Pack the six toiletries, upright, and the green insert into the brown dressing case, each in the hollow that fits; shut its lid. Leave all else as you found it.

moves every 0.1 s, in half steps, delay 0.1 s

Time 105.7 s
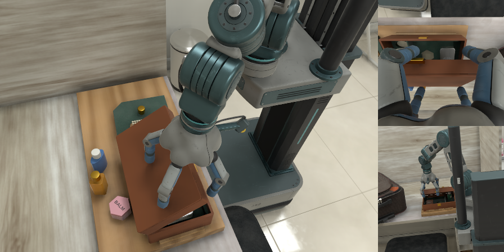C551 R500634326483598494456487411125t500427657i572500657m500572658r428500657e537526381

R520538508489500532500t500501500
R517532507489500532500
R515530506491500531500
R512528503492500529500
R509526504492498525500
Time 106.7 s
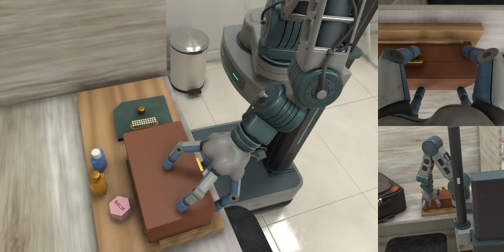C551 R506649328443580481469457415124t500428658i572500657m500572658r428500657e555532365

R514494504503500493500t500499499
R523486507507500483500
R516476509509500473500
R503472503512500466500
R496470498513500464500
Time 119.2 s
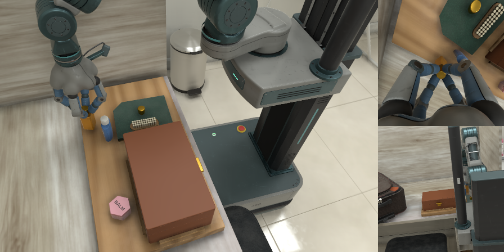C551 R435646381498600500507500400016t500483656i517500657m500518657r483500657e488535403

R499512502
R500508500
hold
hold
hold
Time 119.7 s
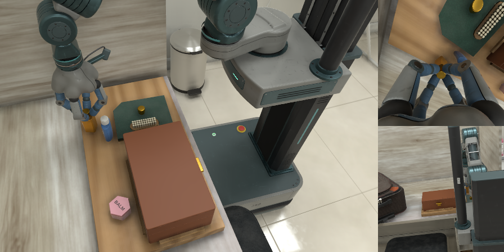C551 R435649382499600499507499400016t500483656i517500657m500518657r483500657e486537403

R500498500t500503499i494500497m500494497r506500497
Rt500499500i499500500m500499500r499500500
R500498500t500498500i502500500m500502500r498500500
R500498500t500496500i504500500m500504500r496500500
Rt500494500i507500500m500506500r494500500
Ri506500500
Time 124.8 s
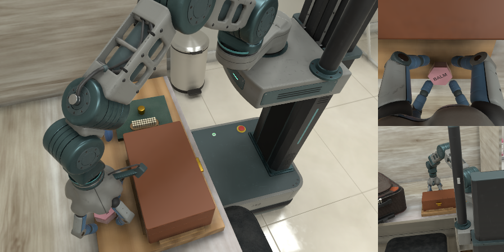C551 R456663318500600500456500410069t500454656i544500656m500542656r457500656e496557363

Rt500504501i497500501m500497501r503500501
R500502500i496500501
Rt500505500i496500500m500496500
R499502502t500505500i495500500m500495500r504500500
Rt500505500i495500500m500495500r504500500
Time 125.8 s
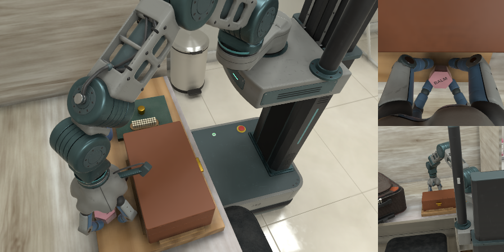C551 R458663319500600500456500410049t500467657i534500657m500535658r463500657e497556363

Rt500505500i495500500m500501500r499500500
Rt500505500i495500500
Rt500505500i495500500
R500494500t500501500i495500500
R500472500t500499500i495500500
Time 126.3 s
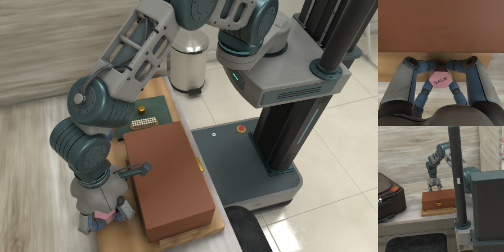C551 R458663319500600500456500410044t500473658i528500658m500536658r463500657e497556363

R500446500t500503499i497500499m500495499r504500499
R498418504500502500500t500507498i494500497m500490497r509500498
R497404512t500510496i488500494m500486495r514500496e524454525
R491414537500506500500
R485434567500512500500
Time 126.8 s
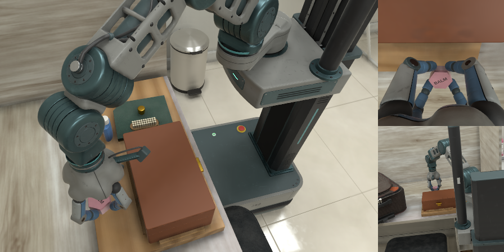C551 R458644320500600500455499411041t500474657i525500657m500534657r464500657e501545370

R477464590500516500500
R473486601500518500500
R475498602503518499500t500506498i492500497m500489497r510500497
R474500604503518499500t500507497i490500496m500488496r512500496
R474500604500516500500t500506498i492500497m500489497r510500497
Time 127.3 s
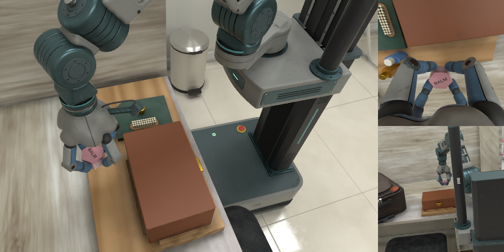C551 R452638345499600500442499419041t500474657i525500657m500534657r464500657e501535385

R476498605500518500500i493500497m500490497r509500497
R476498605502518501500t500505498m500491497
R474500604502518501500
R474500604500518500500r508500497
R474500604500516500500
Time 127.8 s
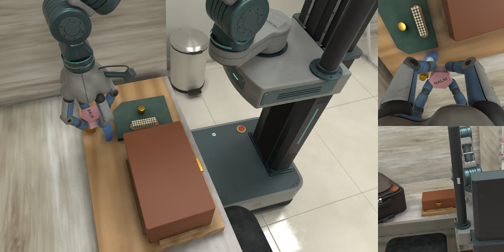C551 R445638373499600500429499430041t500474657i525500657m500535657r464500657e499531400

R476500603501518498500
R475506600501518498500t500506498i492500497m501489497r510500497e486498540
R479528587502514501500t500507497i491500496m501488496r511500497
R483550567502510501500t500508497i490500495m501487495r512500496
R490570539502506501500m501487495
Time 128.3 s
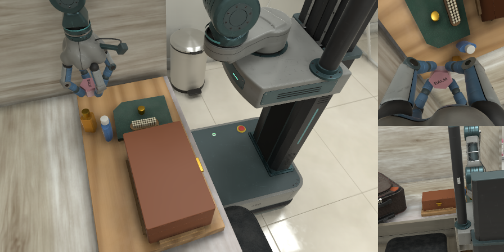C551 R438642399499600500420499441041t500474657i525500657m500534657r464500657e493531410

R496580516500504500500m501487495
R502572501i490501496m501487496
R501558498
R500540500
R500526500
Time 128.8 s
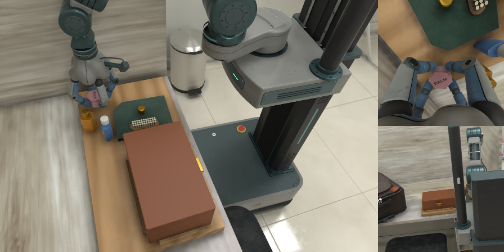C551 R438660402500600500418500443041t500474657i525500657m500534657r464500657e482539409

R501512498
hold
R500500500
hold
Rt500506498i493501497m501490497r509501497
Rt500502499i498500499m500497499r503500499
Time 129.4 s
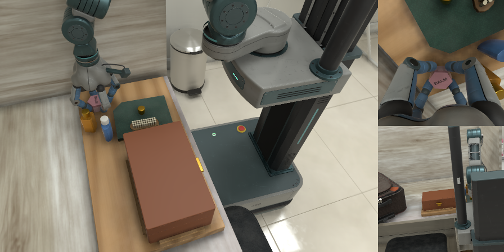C551 R437663402499600500418499443042t500474657i526500657m500535657r464500657e481540409

R500498500t500499500i501500500m500501500r499500500
Rt500497500i503500500m500503500r497500500
Rt500495500i505500500m500505500r495500500
Rt500486500i512500500m500510500r490500500
Rt500489500m500506500r494500500
Rm500500499r499500500
Rm500496500r505500500
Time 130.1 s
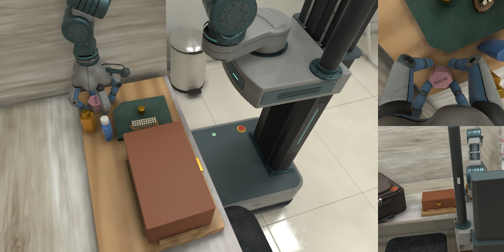C551 R437662402499600500418499443064t500461657i537500657m500543658r455500657e481540409

R502496501
R502478501
R505458498
R526450485499496502500
R550450469500490504500
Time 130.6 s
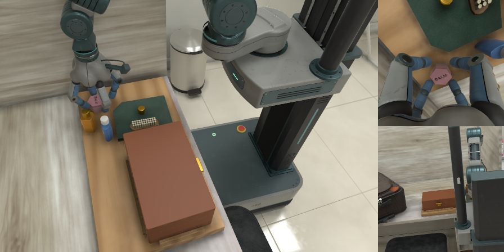C551 R438656402498600500418499442060t500460657i539500657m500540658r460500657e487535409

R571452456500488506500
R581456451500486506500
R583458452500486504500
R584458450500486504500t500494500i507500500m500507500r494500500
R582462443500486506500t500482500i519500500m500519500r482500500
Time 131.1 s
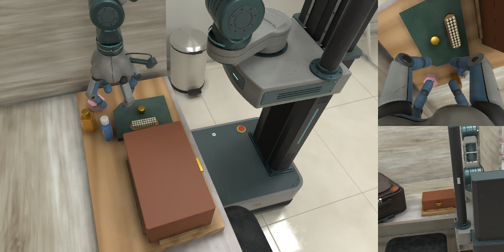C551 R458644390493600499426494433061t500460657i539500657m500540658r460500657e512525405

R581470436500486506500t500471500i530500500m500529500r471500500
R573480429500486504500t500475500i526500500m500526500r474500500
R567488422500486504500i517500500
R563496416498484504500
R564500414498484506500
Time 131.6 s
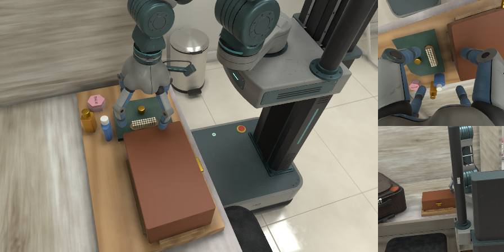C551 R478638371487599497436489424122t500429658i570500657m500570658r430500658e531523401

R560500413500486506500
R560500413500486506500
R560500413500486506500e535504458
R560500413500486506500e536506456
R562498413500486506500e532506455
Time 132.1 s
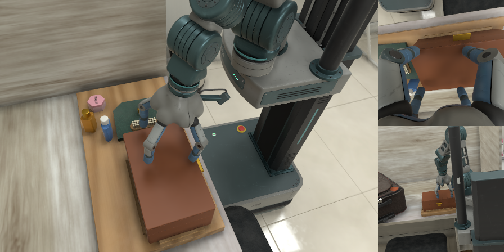C551 R493638350482598495446486417124t500428657i572500657m500572658r429500657e538524392

R559500416499486508500
R550508432497488512500
R540518452495492517500
R527526477492496525500
R517530496489498532500
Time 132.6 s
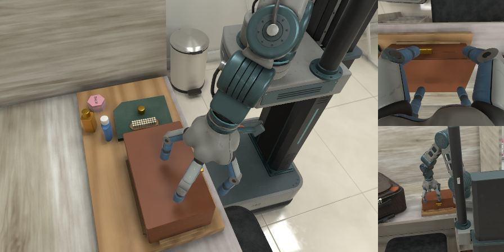C551 R507640329471595491458478412124t500428657i572500657m500572658r429500657e548526379

R511532505487498536500
R508530506488500534500
R503524503491500527500
R496516500495500517500
R484510498496500509500
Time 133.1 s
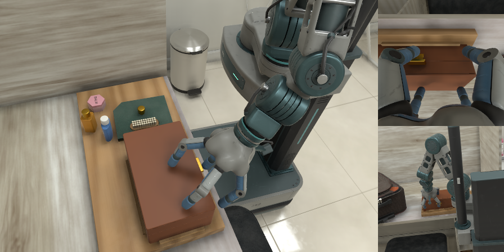C551 R509648329446582482467460414124t500428657i572500657m500572658r428500657e558531367

R478506495498500504500
R484504498
hold
hold
hold
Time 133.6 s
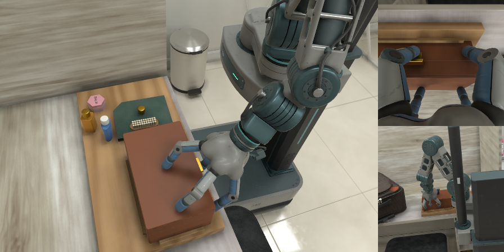C551 R506649329444581481468458415125t500428657i572500657m500572658r428500657e556532365

R496478498504500491500
R493458497506500481500
R486452498509500473500
R481458494511500468500
R478460491512500466500
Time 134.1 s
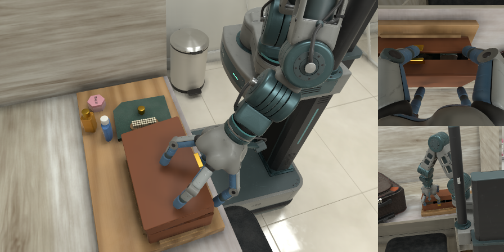C551 R505642328454587485464466413125t500428657i572500657m500572658r428500657e552527375

R473458491511500463500
R470456490510500465500
R465454490511498468500
R460448487507498477500
R453442487504500486500
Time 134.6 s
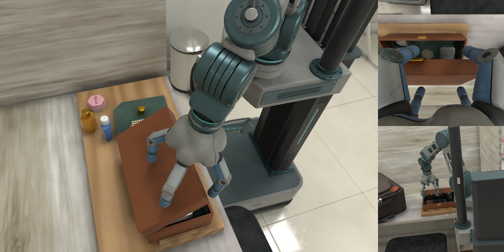C551 R499632326482598494457487411125t500427657i572500657m500572658r428500657e539526381

R450444485501500492500t500502500
R445450481502500494500
R441456480501500498500
R441460480499500502500
R439464481497500507500
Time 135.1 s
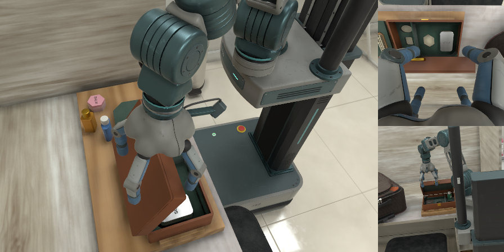C551 R485618321490599496456492411124t500429657i572500657m500572658r428500657e530528380

R435470479496500509500
R434476477498500510500t500499500
R435482479498500510500
R445490481497500507500
R456496486497500507500
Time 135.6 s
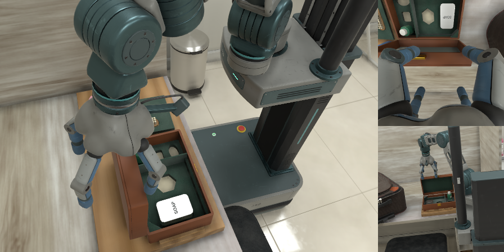C551 R468610316483598495457488411124t500428657i572500657m500572658r428500657e522532375

R466498488
R473500491498500506500
R483500495
hold
hold
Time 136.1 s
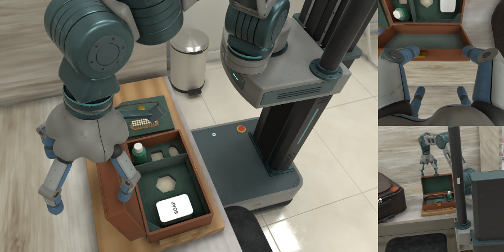C551 R459609313479598493457484411125t500427657i572500657m500572658r428500657e518535372

hold
R507484503
R511468511i494500500m500495500r506500500
R497466542500506496500i488500500m500489500r512500500
R475476574501512492500i488500500m500489500r512500500
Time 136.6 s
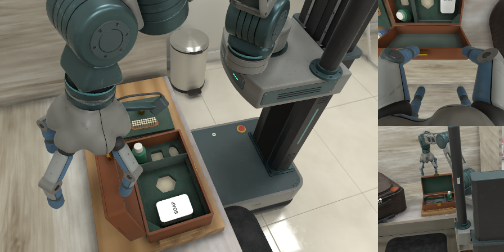C551 R461605314479597493457484411123t500428657i569500657m500570658r431500657e519533373

R460490596500514489500i488500500m500489500r512500500e486484548
R460500600500514489500i488500500m500489500r512500500
R462504601502514490500i488500500m500488500r512500500
R458504601502514490500i488500500m500488500r512500500
R458504601502516490500i488500500m500488500r512500500
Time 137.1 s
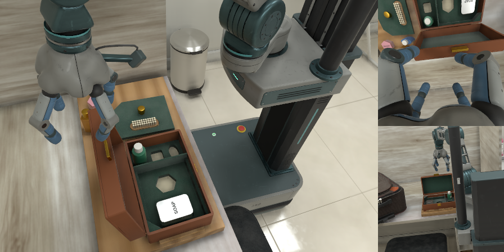C551 R449604343487599496443489418104t500428657i549500658m500550658r451500658e515529388

R459504602502516490500i488500500m500487500r512500500
R460504600502516490500i488500500m500487500r512500500
R458506601503514488500i488500500m500487499r512500500
R458512600502514490500t500503500i498500499m500497499r502500499
R461524592502514490500t500509501i495500498m500494498r505500498
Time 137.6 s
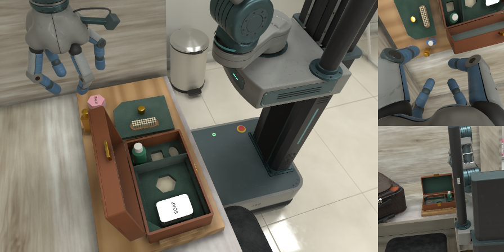C551 R439606370496600499432496427086t500428657i533500658m500533657r467500657e506528399

R473546571503512493500t500511500i495500500m500495500r504500500
R481568546502508496500t500512500i497500501m500496501r503500501
R491582522t500511500i497500501m500497501r503500501
R497588507t500512500
R500590500t500512500
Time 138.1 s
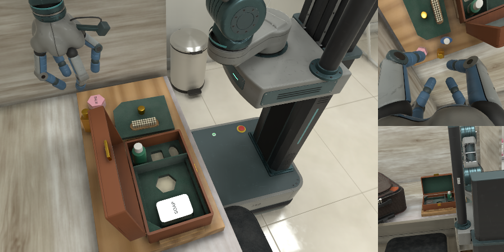C551 R434624381500600500427500431064t500446658i529500658m500529658r471500657e498531402

R503586499t500512500
R503570499t500512500
R500548500t500513500
R500524500t500513500
R500508500t500501499i497500499m500497499r503500499
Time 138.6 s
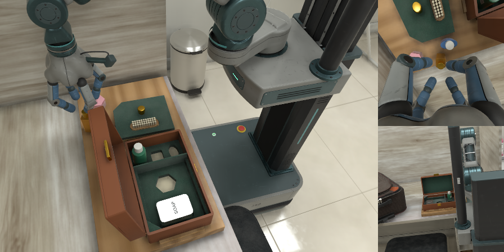C551 R434640381500600500427500431043t500466658i528500657m500528658r472500657e492535400

Rt500502498i492500497m500492497r508500497
Rt500503499i498500499m500498499r502500499
R500502500t500507499i496500498m500496498r504500498
R502516501500496500500t500509498i493500497m500493497r507500497
R504532500500492500500t500507498i492500497m500492497r508500497
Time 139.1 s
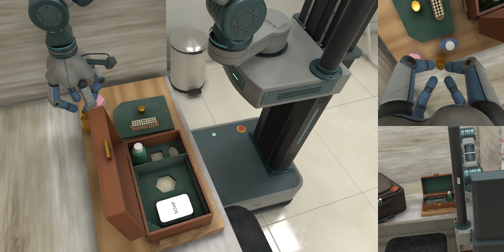C551 R434641381500600500428499431033t500471656i523500655m500523655r477500655e492535400

R504538500500492500500t500499502i506500503m500507503r494500503
R502534501t500498503i508500504m500508504r492500504
R499520502500500500500t500498501i503500502m500503502r497500502
R500508500t500503500i498500501m500498501r502500501
R498502499t500505500i496500500m500496500
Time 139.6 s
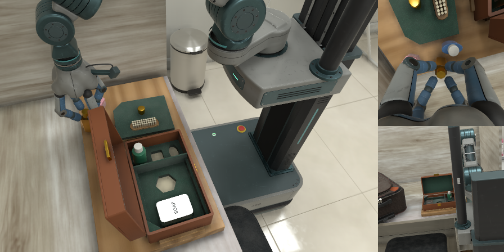C551 R435649381500600500430500428031t500474657i524500657m500524657r477500657e488538399

R500502500t500503501i497500501m500496501r503500501
Rt500504500i496500500m500496500r504500500
Rt500505500i496500500m500495500r505500500
Rt500505500i495500500m500495500r505500500
Rt500505500i495500500m500495500r505500500
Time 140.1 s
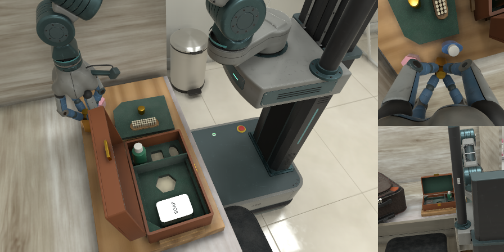C551 R435649381500600500430500428019t500481657i519500657m500519658r481500658e488538399

Rt500501499i499500499m500498499r502500499
Rt500503498i494500497m500493497r507500497
Rt500506496i490500494m500489494r511500494
Rt500508496i488500494m500487493r513500493
R500484500
R500456500e524486499
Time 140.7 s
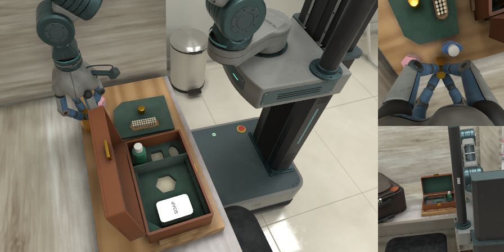C551 R435649381500600500430500428016t500482657i517500657m500517657r483500657e489538399

R500424500
R501402498
R510396498
R528400490501496498500
R558422476501490498500
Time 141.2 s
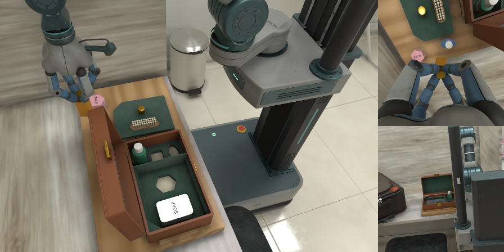C551 R436626381499600500430499428015t500482657i517500657m500517657r483500657e501530401

R585456464501486498500
R598484458501484498500
R603496456501484498500
R603502456501484498500
R603508456500484500500
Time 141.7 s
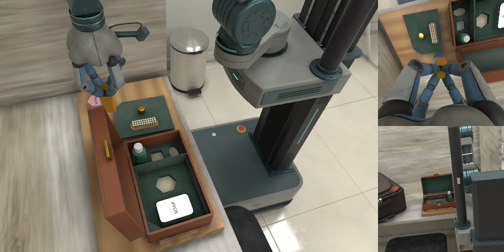C551 R460618371500600500441500419015t500482657i517500657m500517657r483500657e522524400

R592526456501484498500
R577554456501482498500
R556578459499482497500
R541590463498484499500
R526582474498488499500
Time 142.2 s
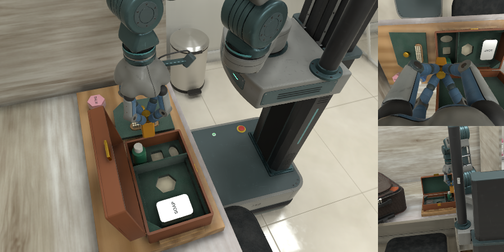C551 R479629360500600500453500412015t500482657i517500657m500517657r483500657e528524396

R512564486
R504538495500498500500
hold
R500502500
hold
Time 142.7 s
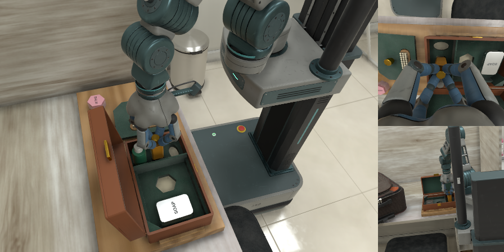C551 R483643356501600500458500409015t500482657i517500657m500517657r483500657e522527389

hold
R502504501
R501510503
R501512503500498500500
R500510500t500506498
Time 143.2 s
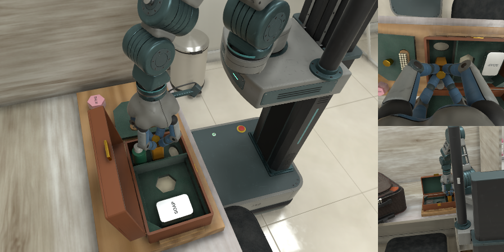C551 R483645357501600500458500409015t500482657i517500657m500517657r483500657e521527388

R500512500
R500514500
R500510500
hold
hold
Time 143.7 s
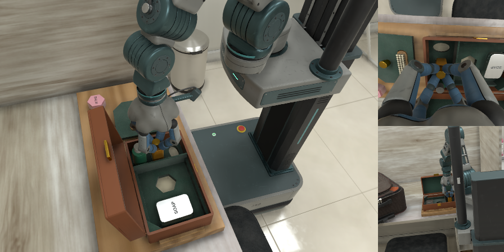C551 R484648357501600500459500409016t500482657i517500657m500517657r483500657e519528387

hold
Rt500503498i494500497m500494497r506500497
R500498500t500499500i501500500m500499500r501500500
Rt500498500i502500500m500502500r498500500
Rt500496500i504500500m500504500r496500500
Rt500494500i506500500m500507500r493500500
Rm500506500r494500500
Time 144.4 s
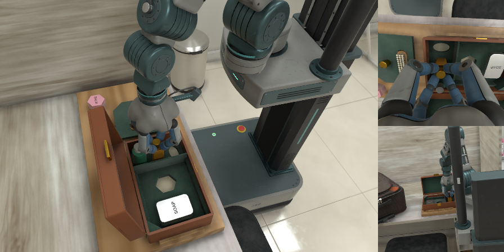C551 R484647357501600500459500409020t500480657i520500657m500519658r480500658e520528387

hold
Rr499500500
R499496502
R499480502
R498464506t500497500i504500500m500503500r497500500
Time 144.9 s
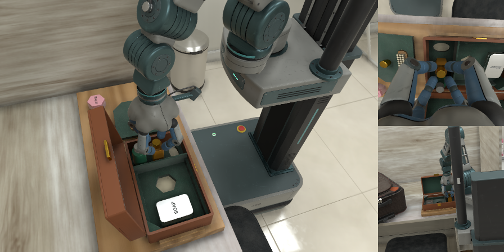C551 R483646357501600500459500409031t500475657i525500657m500525658r475500658e521527388

R488460523e522488526
R476468546i503500500m500503500r497500500e514490534
R465478568e501492539
R457484582e491492542
R447488580500498500500
